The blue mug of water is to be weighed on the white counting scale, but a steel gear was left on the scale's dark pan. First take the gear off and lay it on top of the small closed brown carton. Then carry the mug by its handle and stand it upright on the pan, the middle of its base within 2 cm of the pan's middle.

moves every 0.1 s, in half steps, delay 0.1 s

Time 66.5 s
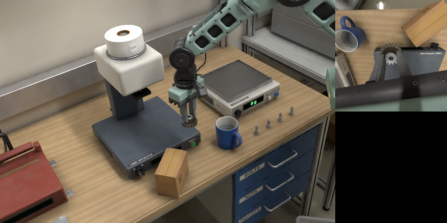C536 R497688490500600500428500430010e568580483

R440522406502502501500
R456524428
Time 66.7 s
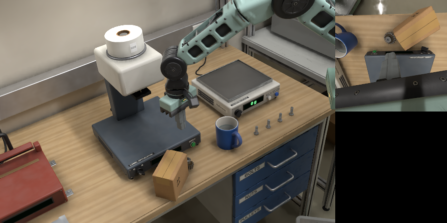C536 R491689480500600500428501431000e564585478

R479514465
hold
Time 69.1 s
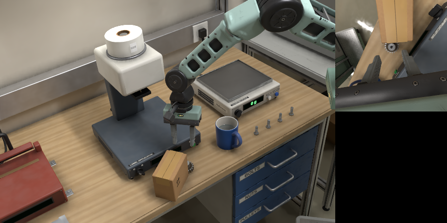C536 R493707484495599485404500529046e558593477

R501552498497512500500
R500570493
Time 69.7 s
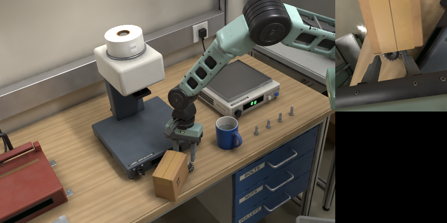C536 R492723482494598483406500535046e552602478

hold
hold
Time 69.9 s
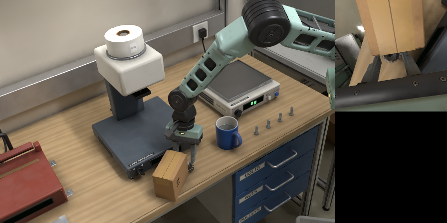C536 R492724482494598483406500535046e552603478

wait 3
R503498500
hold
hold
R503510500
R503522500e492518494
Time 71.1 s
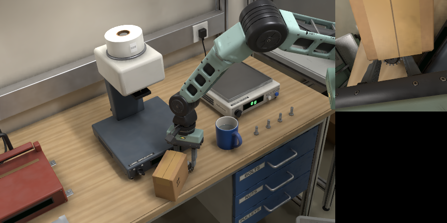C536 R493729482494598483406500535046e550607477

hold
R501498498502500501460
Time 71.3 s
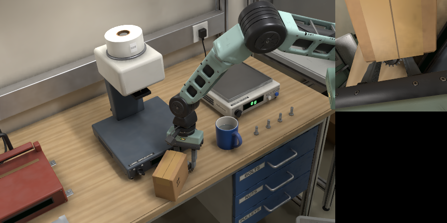C536 R493730483494598483406500535046e549607477

R501498498502500501460
R501498498500500500460
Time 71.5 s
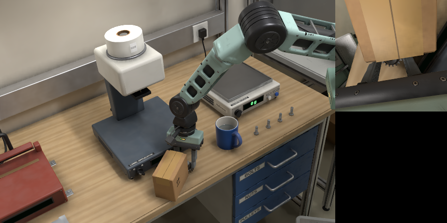C536 R492730483494598484406500535046e549607477

hold
R503498500500500500475
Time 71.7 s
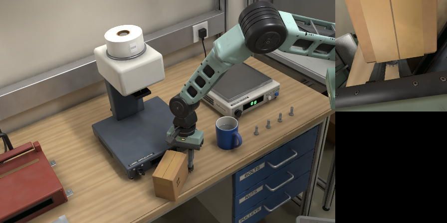C536 R492730482494598484406500535024e550607477

hold
hold
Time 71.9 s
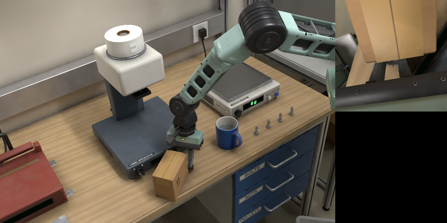C536 R492730483494598484406500535024e550607477

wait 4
R503484502
R505468506
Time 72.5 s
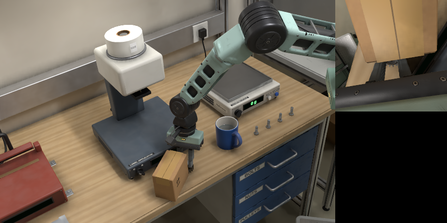C536 R493730483494599484406500535024e550607477

R506440512
R509422514
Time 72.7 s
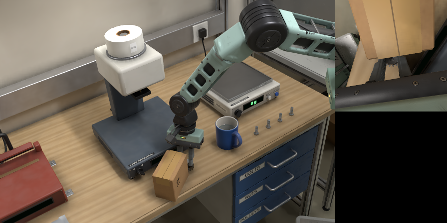C536 R493728483494598484406500535024e550605477

R506408512500496500500
R505404506500490500500
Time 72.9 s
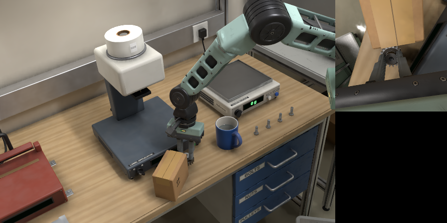C536 R494721485494598484406500535024e553600478

R498402496500480500500
R494404485500472500500
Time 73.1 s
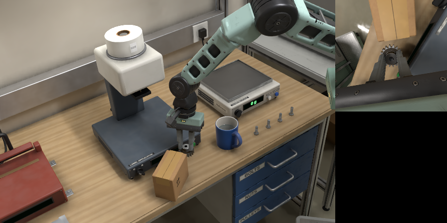C536 R494711485494598484405500533024e557594478

R481416466500466500500
R471428451500466500500
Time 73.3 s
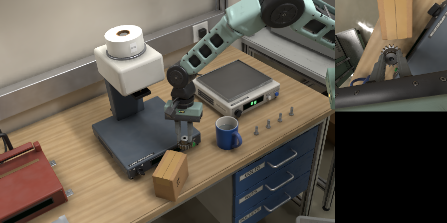C536 R493702484496598483403500524024e560590478

R464452438500468500500
R460474433500472500500
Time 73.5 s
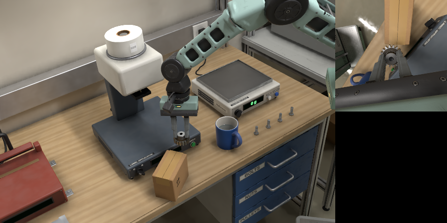C536 R491695480498598483401500512024e561589477

R462504434500480500500
R466524442500488500500
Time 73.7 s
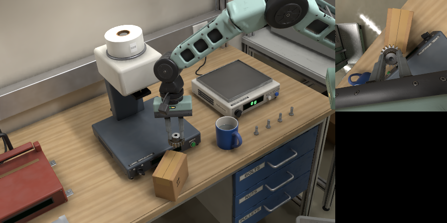C536 R486692473500599483400500502024e560591475

R477534461
R488530479499498502500
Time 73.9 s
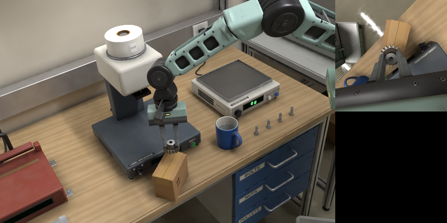C536 R483694467501599483400500497024e557596473

R496516492
hold
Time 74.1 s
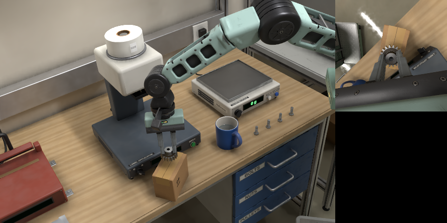C536 R481698465501599483400500496024e556599472

hold
R503498500
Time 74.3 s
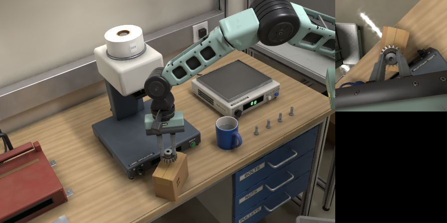C536 R481699465500598483400500496024e555600472

hold
R503502500
R502510501
R502518501
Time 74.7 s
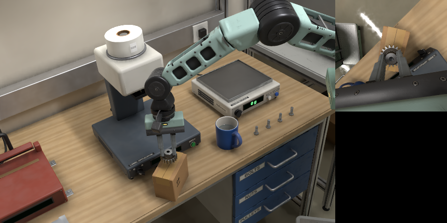C536 R481699465500598483400500496024e555600472

R500522500
R501520498
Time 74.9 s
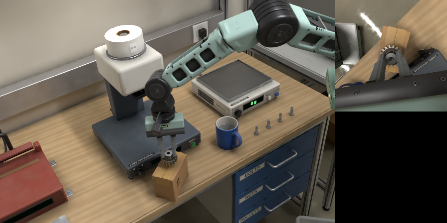C536 R481701465501598483400500496024e555601472

R503516500
R503512500500500500523
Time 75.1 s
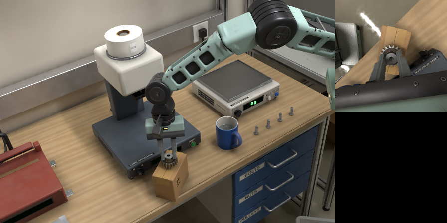C536 R481704465500598483400500496024e554602472

hold
hold
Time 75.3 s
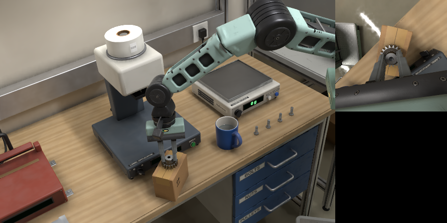C536 R481705465501598483400500496024e553603472

hold
hold
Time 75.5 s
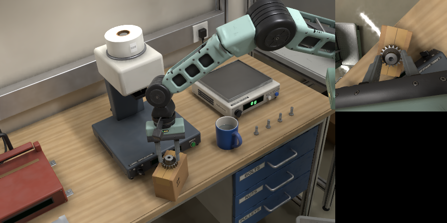C536 R481705465501598483400500496047e553603472

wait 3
R503484500
R504466501
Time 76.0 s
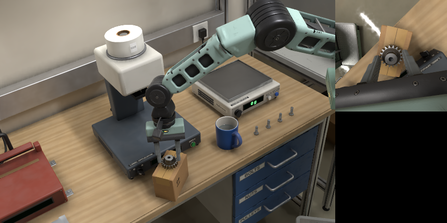C536 R481705465501598482400500496047e553603472

R514450505e519470494
R529446514502496501500e530456497
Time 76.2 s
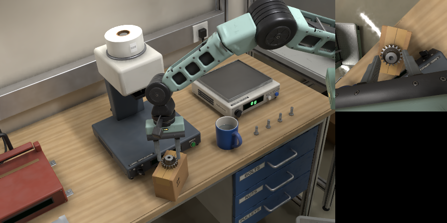C536 R481703465500598482400500496047e554601472

R554448528503490500500
R576456542506484499500
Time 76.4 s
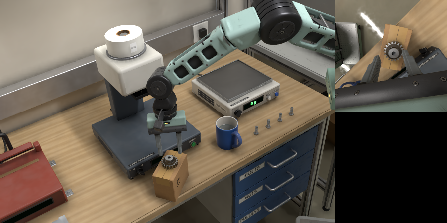C536 R483698466500599483400500495047e557597472

R593470549507476500500
R601482552510470503500
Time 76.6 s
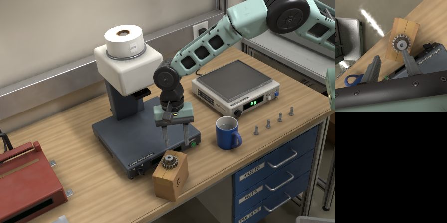C536 R490693470501599484400500490047e562590473

R604494555512468501500
R604504555512468501500
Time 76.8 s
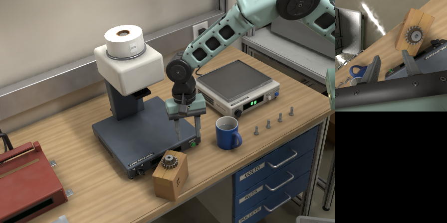C536 R500691475502599487402499480047e568583475

R604514555512468501500
R599522554510468503500
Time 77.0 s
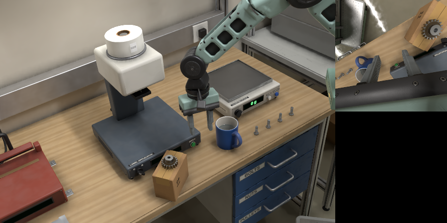C536 R510692481502600491405499470047e573577477

R598530553509470504500
R595536550509474504500
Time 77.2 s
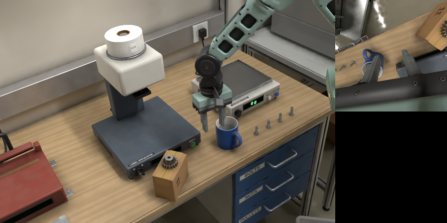C536 R520694486502600495409499459047e577573479

R587546544506482502500
R570552537504490501500
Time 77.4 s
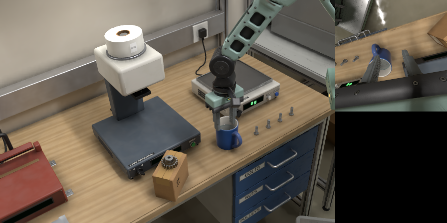C536 R529698491500600498413499451047e579571482

R548550526
R526540512
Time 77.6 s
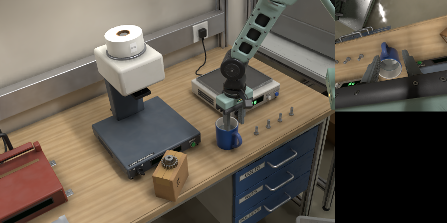C536 R536703495500600499415499447047e579571484

R510522503
R504508501
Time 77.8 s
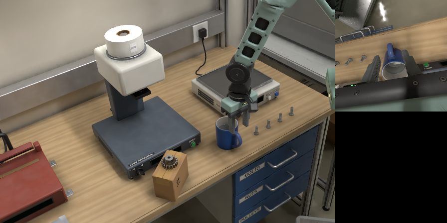C536 R539707497500600500415500447047e576572486

hold
hold
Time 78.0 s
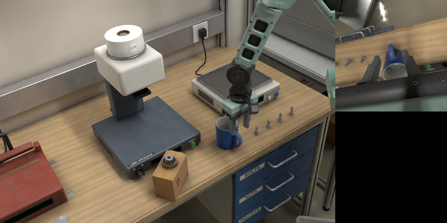C536 R540708497500600500415500447047e575573486

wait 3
R500500500
hold
hold
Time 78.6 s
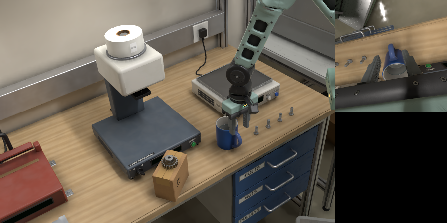C536 R540708497500600500415500447047e575573486

R501498498
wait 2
R501512498
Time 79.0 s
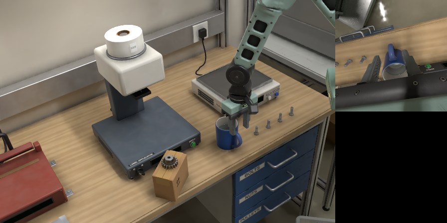C536 R539709497500600500415500447047e575573486

R501528498
R501550498500498500500
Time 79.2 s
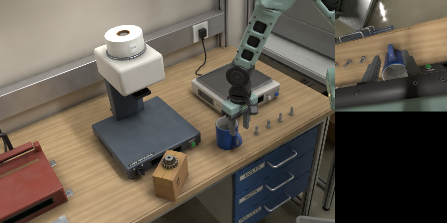C536 R540710497500600500415500447047e574573486

R501564498
R503572500
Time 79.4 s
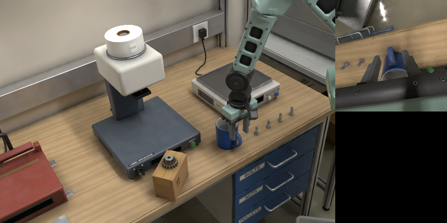C536 R539716497500600500415500447047e571576487

R501566498
R501550498
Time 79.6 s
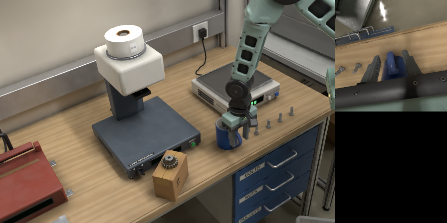C536 R540723497500600500416500446047e565581489

R501532498
R503516500
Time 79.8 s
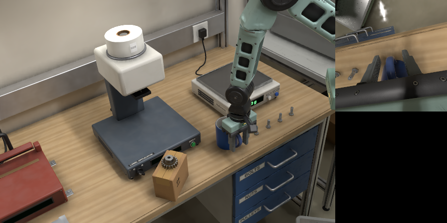C536 R539728497500600500416500446047e561586491

hold
hold
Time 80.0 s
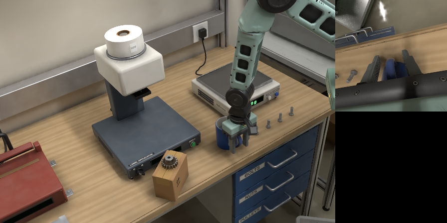C536 R540729497500600500416500446047e559587492

R501498498500500500460
R501498498500500500460
R501498498500500500460
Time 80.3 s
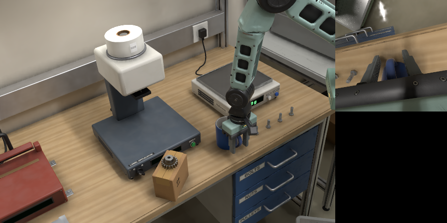C536 R540729497500600500416500446047e559588492

R503498500500500500461
hold
